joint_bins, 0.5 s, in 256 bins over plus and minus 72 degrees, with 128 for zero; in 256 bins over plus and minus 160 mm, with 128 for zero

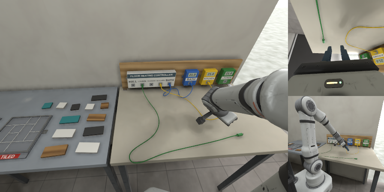R joints -2 -3 134 -56 37 96, 467 -98 99, 40 -48 -78, 78 63 1, 29. Torso joints 367. Base. Head 14 40. Camera 6 171 558, 74 19 -64, 24 -97 0

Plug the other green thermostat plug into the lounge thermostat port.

145 138 132 108 122 152 66 128 128 128 128 128 128
